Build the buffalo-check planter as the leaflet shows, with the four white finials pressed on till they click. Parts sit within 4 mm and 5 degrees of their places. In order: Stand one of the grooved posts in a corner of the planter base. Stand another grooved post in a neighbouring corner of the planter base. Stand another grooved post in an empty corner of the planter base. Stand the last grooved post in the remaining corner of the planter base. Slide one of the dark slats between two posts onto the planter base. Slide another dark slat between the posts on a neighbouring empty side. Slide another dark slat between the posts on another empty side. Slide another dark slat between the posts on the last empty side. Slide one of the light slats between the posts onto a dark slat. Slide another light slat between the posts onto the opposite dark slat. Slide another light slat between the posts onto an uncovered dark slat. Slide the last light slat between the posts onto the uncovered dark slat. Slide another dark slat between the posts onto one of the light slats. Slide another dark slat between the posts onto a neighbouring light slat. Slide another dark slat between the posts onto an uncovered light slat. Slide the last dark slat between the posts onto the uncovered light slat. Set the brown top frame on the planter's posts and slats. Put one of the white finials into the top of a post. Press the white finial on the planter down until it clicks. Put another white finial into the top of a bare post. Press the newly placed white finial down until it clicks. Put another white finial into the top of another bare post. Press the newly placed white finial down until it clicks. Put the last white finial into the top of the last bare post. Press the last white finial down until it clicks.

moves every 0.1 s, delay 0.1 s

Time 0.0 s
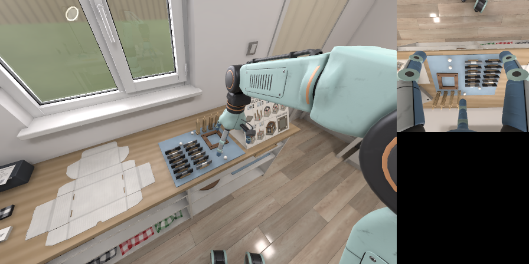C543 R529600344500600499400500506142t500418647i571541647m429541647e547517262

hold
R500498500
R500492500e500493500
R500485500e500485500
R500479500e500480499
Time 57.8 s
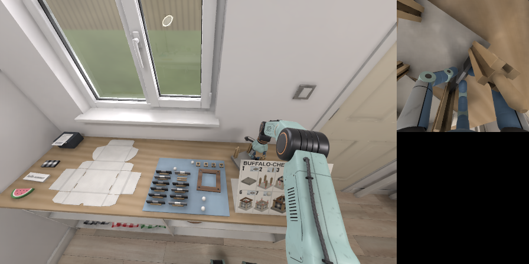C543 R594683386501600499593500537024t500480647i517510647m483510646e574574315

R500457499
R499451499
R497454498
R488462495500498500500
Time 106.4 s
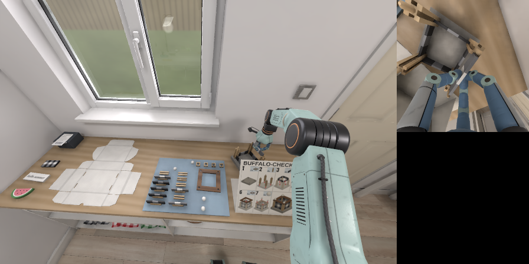C543 R594667386500600501593500537000t500490646i504505646m495505644e573563311

R500523500
R500524500
R500520500
R500514500
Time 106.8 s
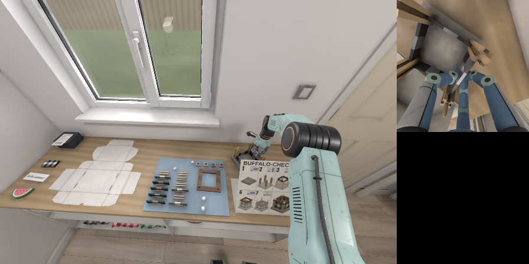C543 R594676386499600501593500537000t500490646i504505646m495505644e574569313

R500508500
R500504500
hold
hold
Rt500520488i477485480m522486482
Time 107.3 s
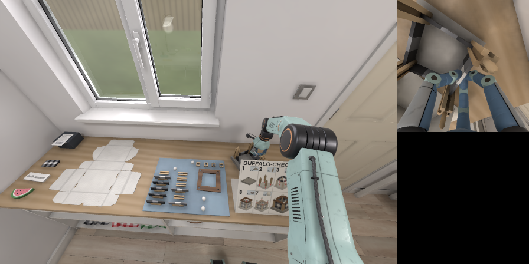C543 R594678386500600501593500537000t500490646i504505646m495505644e574570314

Rt500500501i499500500m501500500
Rt500498500i502501500m498501500
Rt500496500i503502500m497502500
Rt500492499i510504499m493503500
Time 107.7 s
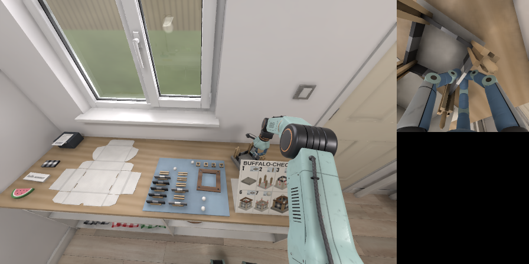C543 R594678386500600501593500537006t500487646i506507646m492507645e574570314

Rt500491500i510503500m493503501
Rt500494500m493502501
Rt500499500m495501501
Rt500501500i502500500
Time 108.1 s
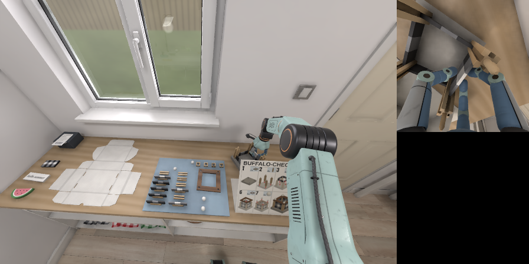C543 R594678386500600501593500537023t500479646i516510646m485510646e574570314

Rm498500501
Ri501500500
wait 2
R500490500
R500478500
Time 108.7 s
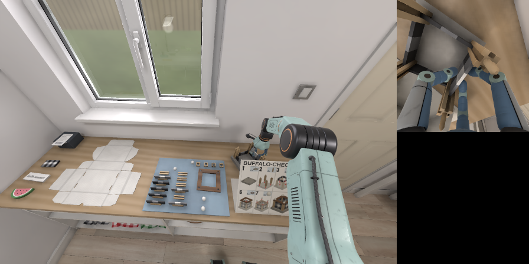C543 R594677386500600501593500537024t500480646i517510646m483510647e574569313

R500465499
R499459499
R493463497
R485474494500499500500
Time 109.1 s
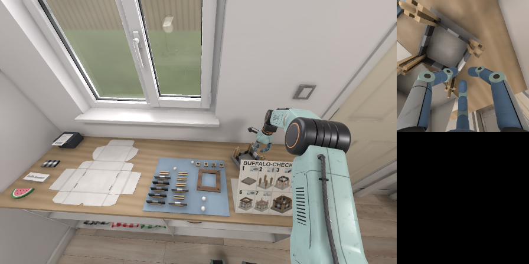C543 R593662385500600502593500537024t500480646i517510646m483510647e572559309

R471484488500494500500
R458491482499489500500
R452496479499487500500
R451500479500486500500
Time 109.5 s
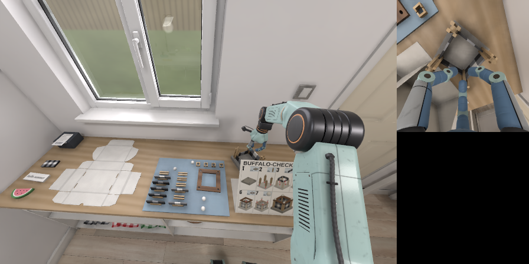C543 R577657378500600501587499549024t500480646i517510646m483510647e564548304

R451504479500486500500
R452506479499486500500
R451507478499486500500
R451507479499486500500
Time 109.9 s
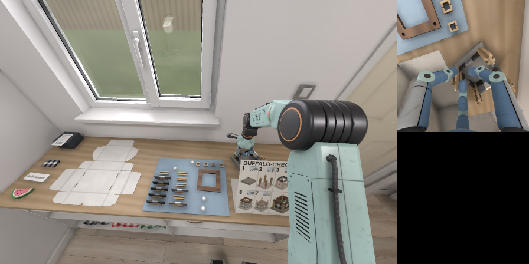C543 R556659369500600501574499567024t500480646i517510646m483510647e554541300

R451508479499486501500
R452509479500487501500
R452510479500487500500
R452510479500486500500
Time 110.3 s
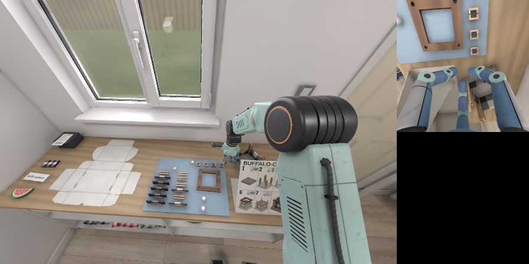C543 R535663360500600501559499581024t500480646i517510646m483510647e544539298

R452510479499486500500
R452511479499486500500
R452512479500486501500
R452512479500486501500
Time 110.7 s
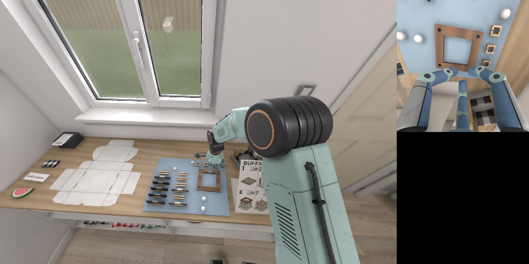C543 R515667351500600501541499591024t500480646i517510646m483510647e534539296

R451512479499486500500
R452513479499486500500
R453513479500486501500
R453514479500487501500
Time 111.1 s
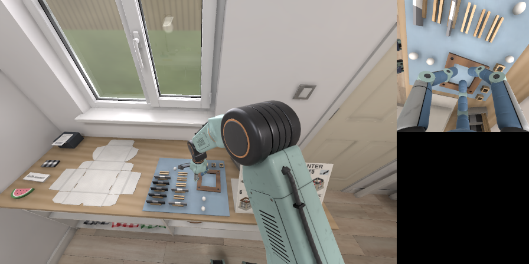C543 R494673341500600500521500598024t500480646i517510646m483510647e522542295

R454514480500488500500
R455515480500489500500
R465513485500493501500
R476510489
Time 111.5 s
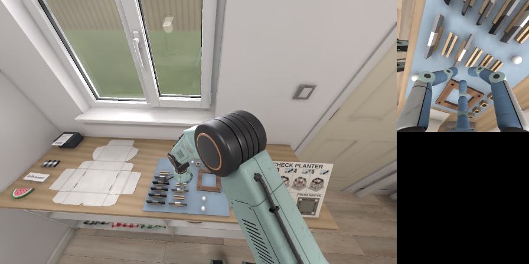C543 R476679333501600500506500600024t500480646i517510646m483510647e511547293

R488506495
hold
R500500500
hold
hold
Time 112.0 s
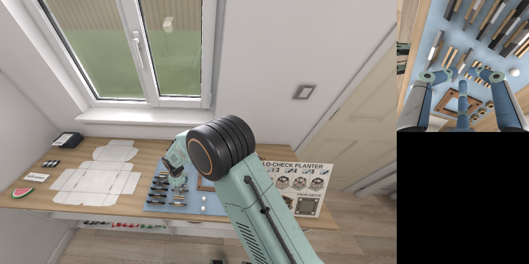C543 R472680332500600500505500600024t500480646i517510646m483510647e509548293

R500505500
R500510500
R500515500
R501517500
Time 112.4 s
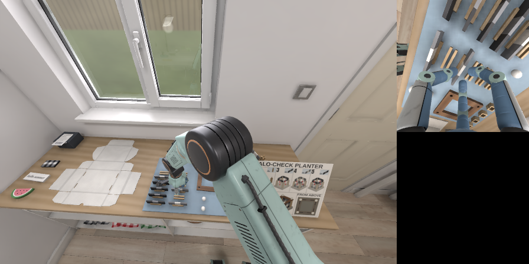C543 R472684332500600500505500600024t500480646i517510646m483510647e508551294

R501515501
R500511501
R500506500
hold
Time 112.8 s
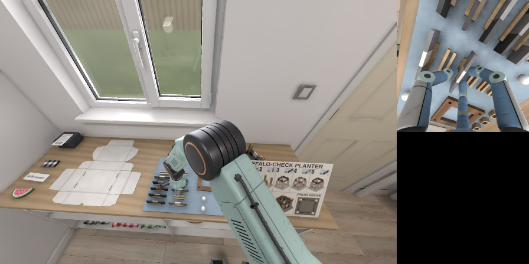C543 R472689332500600500505500600024t500480646i517510646m483510647e507554296

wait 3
Rt500504500i496498500m505498500
hold
Rt500504500i496498500m505497500
Rt500504500i496497500m505497500
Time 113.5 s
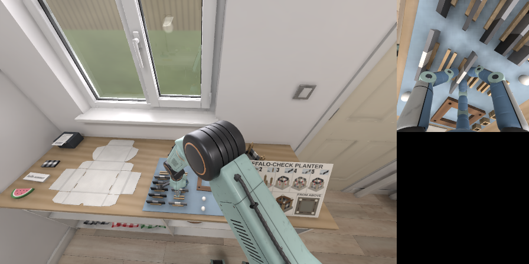C543 R472689332500600500505500600017t500483646i514509646m486508647e507554296

Rt500504500i496497500m505497500
Rt500504500i496497500m505497500
Rt500499500i496497500
Rt500499500i495497500m500499499
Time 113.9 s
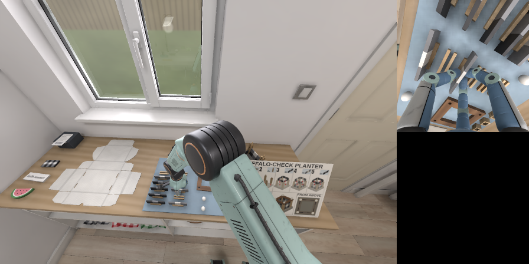C543 R472689332500600500505500600008t500487647i510506647m491506647e507554296

Ri495497500
Ri495497499
Rt500515492i482489487m519489488
Rt500529481i468481468m534480470
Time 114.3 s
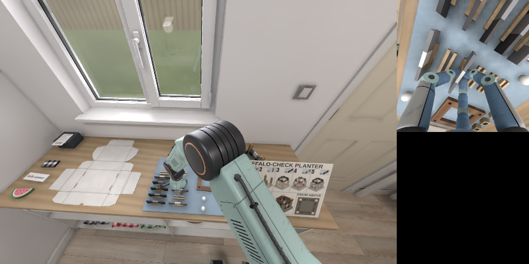C543 R472689332500600500505500600006t500485647i506504647m491505646e507554296

Rt500537471i462477451m541476453
Rt500535472i462477452
Rt500534473i463477453m539477455
hold
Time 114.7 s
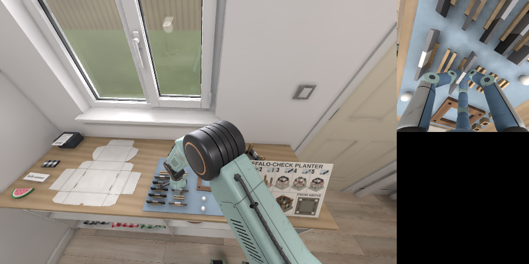C543 R472689332500600500505500600000t500488645i504504645m495504645e507554296

hold
R500490500
R502479501
R512469506500498500500
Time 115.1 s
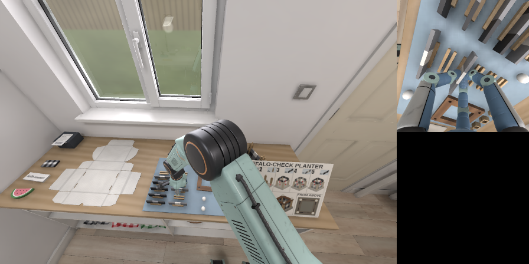C543 R473685332500600501505499600000t500488645i504504645m495504645e508551295

R522465513499497500500
R531466519499496500500
R537471522500495499500
R540476524500494499500
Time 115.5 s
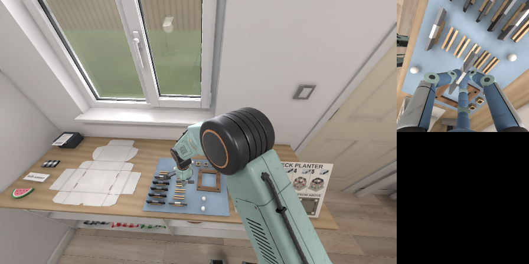C543 R485671339500600500499500600000t500488645i504504645m495504645e519542293

R541479525500495500500
R543481526500495500500
R542484525500495499500
R543485526500494499500
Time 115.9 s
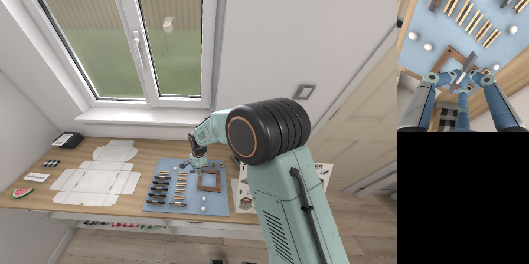C543 R503662350499600500491500600000t500488645i504504645m495504645e529538294

R544487526500494499500
R545487527500495499500
R543489526500495500500
R543490526500495500500
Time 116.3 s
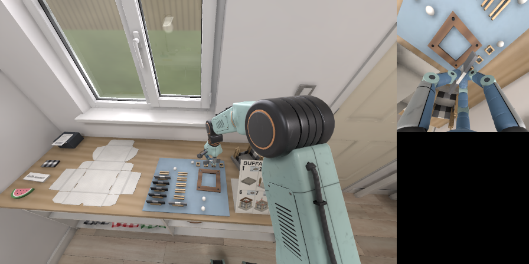C543 R522657362499600500483500599000t500488645i504504645m495504645e539539297

R545491527501494499500
R545492527501494499500
R544493526500495499500
R544494526500495499500
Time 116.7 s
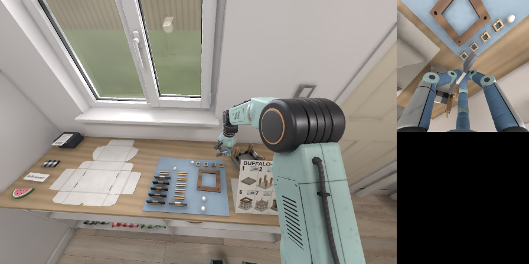C543 R541653374499600500475500597000t500488645i504504645m495504645e548543301

R545496527500495500500
R545497527500495500500
R545498527501495499500
R544501526501495499500
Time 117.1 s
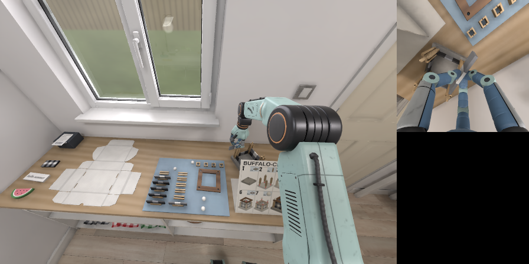C543 R561652385499600500467500594000t500488645i504504645m495504645e556551307

R542505525500495500500
R531510519
R520512512
R508507505501500499500
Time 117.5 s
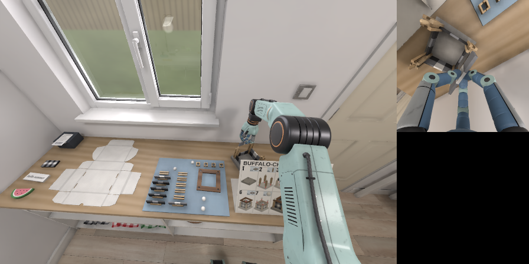C543 R574655393499600499463500593000t500488645i504504645m495504645e563563313

R502503501
R500500500
hold
hold
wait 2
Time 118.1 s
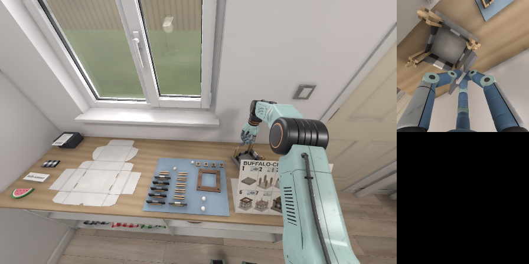C543 R575656394500600500463500593000t500488645i504504645m495504645e564563313

R500501501501500501500
R500503501502500501500
R501507501502501501500
R500510500
R500512500
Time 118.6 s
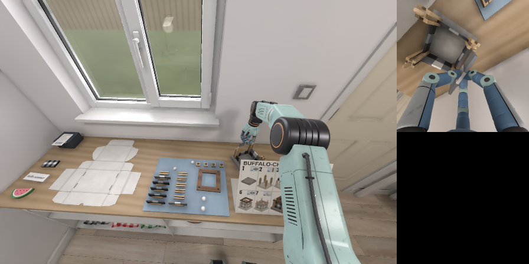C543 R575658394498600502464497593000t500488645i504504645m495504645e564563313

R500512500
R500511500
R500510500
R500510500
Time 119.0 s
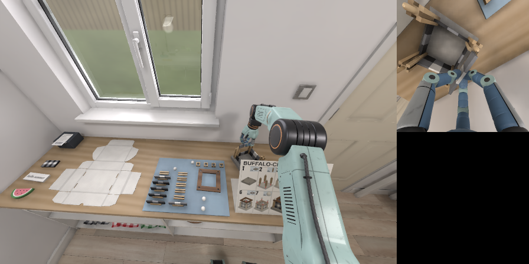C543 R575663394498600502464497593000t500488645i504504645m495504645e564566314

R500513500
R500519500
R500524500
R499524500
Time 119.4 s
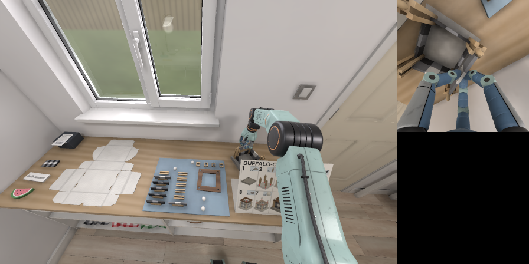C543 R575670394498600502464497593000t500489645i504504645m495504645e565570316

R499520500
R500514501
R501509500
R500504500
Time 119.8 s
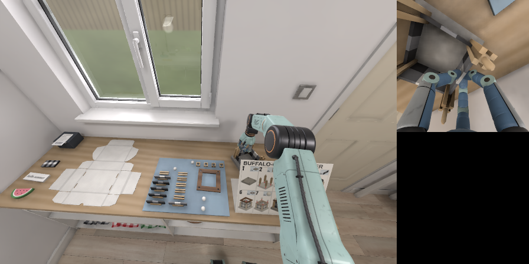C543 R575678394498600502464498593000t500489645i504504645m495504645e565574317

R500501500t500533474
hold
hold
Rt500519489i477486480m523486481
Rt500500501i499500500m501500500
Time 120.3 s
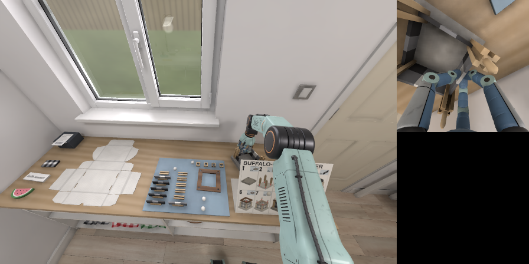C543 R575678394498600502464497593000t500488645i504504646m495504645e565574317

Rt500498500i502501500m498501500
Rt500496500i503501500m497501500
Rt500492500i510505500m492504500
Rt500491500m492504501
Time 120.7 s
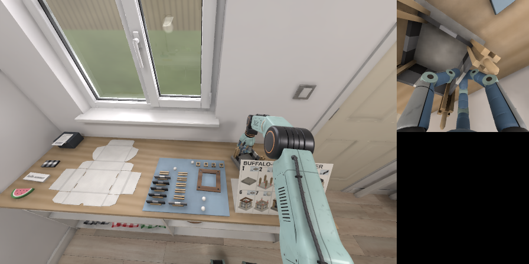C543 R575678394498600502464497593009t500483645i508506646m491506645e565574317

Rt500494501i509504500m492504501
Rt500500501
hold
hold
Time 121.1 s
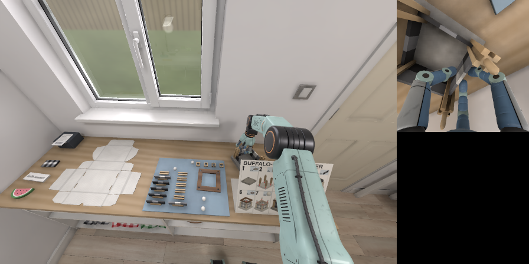C543 R575678394498600502464497593024t500479647i517510646m484510646e565574317

Rt500501500
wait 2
R500490500
R500477500
R500463500
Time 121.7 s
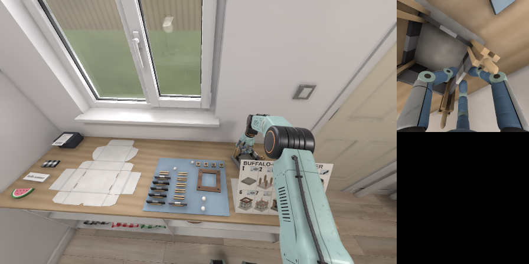C543 R575675394498600502464497593024t500480647i517510646m483510646e565571316

R499455498
R493454494
R485461488500501500500
R474471480499503500500
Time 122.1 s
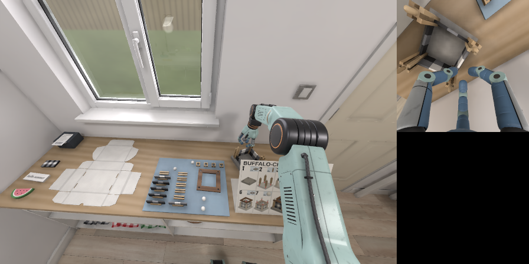C543 R573657393498600503464497593024t500480647i517510646m483510646e562558311

R465481473499505500500
R459490469499505500500
R457496468499505500500
R458502468499505500500
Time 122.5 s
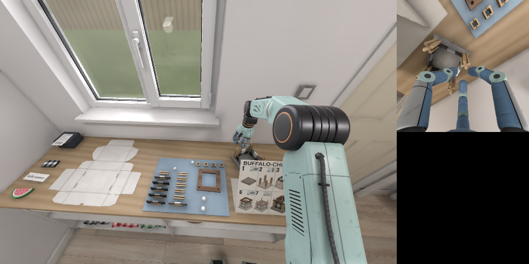C543 R558650381499600502470497595024t500480647i517510646m483510646e554544302

R458505468499505500500
R458507468499505501500
R458509468499505501500
R458510468499505500500
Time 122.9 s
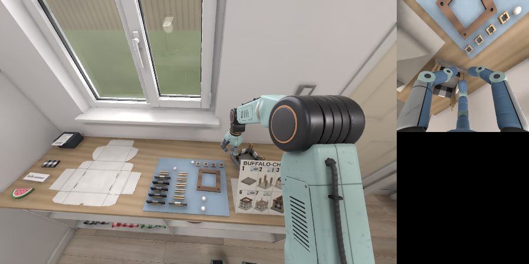C543 R540652367499600502478498597024t500480647i517510646m483510646e546537296

R458511469500505500500
R459512469500505501500
R459514468499505501500
R459514469499505500500
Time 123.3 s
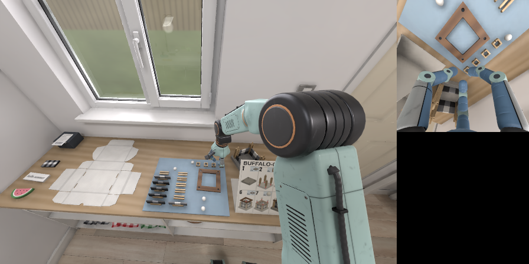C543 R522657353499600502485498599024t500480647i517510646m483510646e538534291

R459515469499505500500
R460515469499505501500
R460516469499505501500
R459517469500505500500
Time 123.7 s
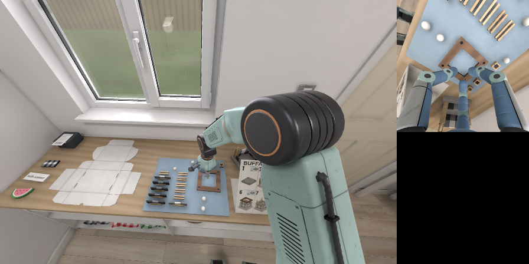C543 R504664339500600501493499600024t500480647i517510646m483510646e529534289

R460517470500505500500
R460518469499505501500
R461518470499505501500
R461520470500504501500
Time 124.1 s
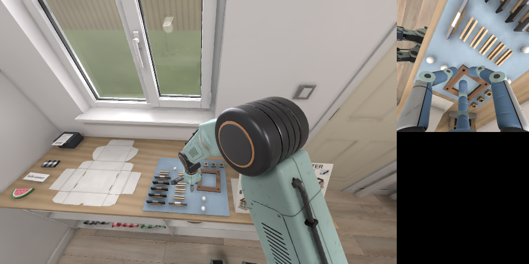C543 R487671326500600500501500600024t500480647i517510646m483510646e517537288

R463520472500504500500
R471517478
R480513485
R490507493
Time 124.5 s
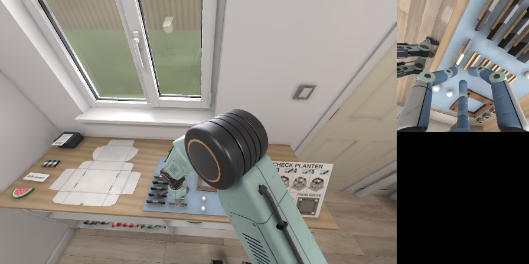C543 R473679315501600500505500600024t500480647i517510646m483510646e507542286

hold
hold
R501500500
hold
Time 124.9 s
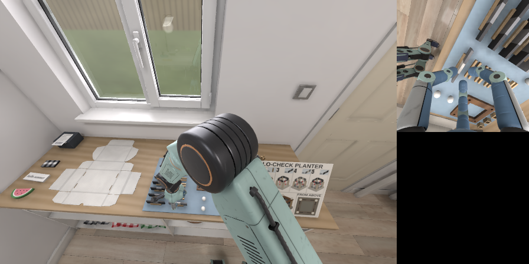C543 R471680314500600500505500600024t500480647i517510646m483510646e506543286

hold
R500505500
R500510500
R500515500
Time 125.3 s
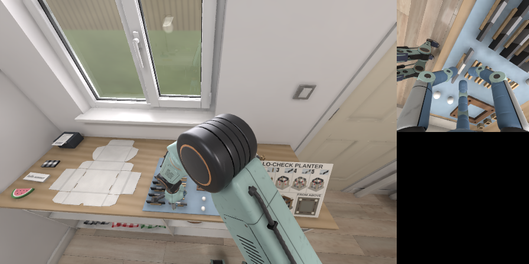C543 R471682314500600500505500600024t500480647i517510646m483510646e506544287

R500517500
R500515500
R501513500
R501507500500500501500
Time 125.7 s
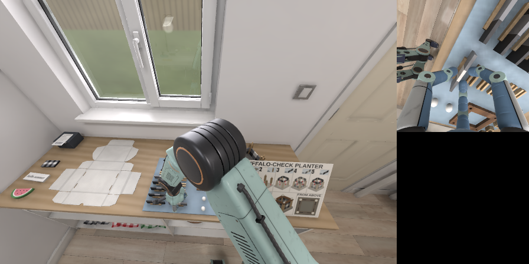C543 R472689314500600500505500600024t500480647i517510646m483510646e504549289

hold
R500500500
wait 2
Rt500505500i497498500m503498500
hold
